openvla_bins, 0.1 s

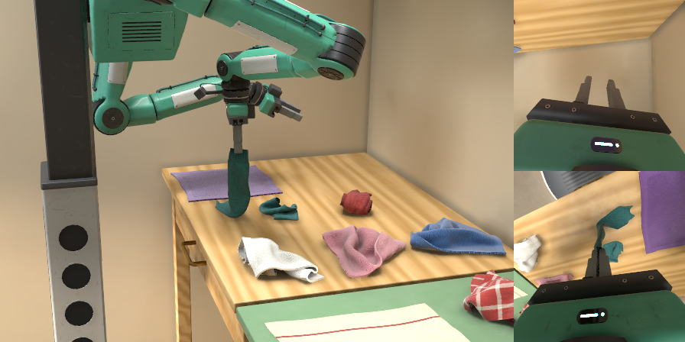R -48 -59 1921, 3 96 28, -10 -28 95, 2. L 117 -168 2209, 87 39 32, -9 -51 86, 30. Base. Camera 846, 0 -95 -30

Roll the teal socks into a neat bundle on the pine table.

129 137 123 128 128 128 7 128 128 128 128 128 128 71 128 128 128
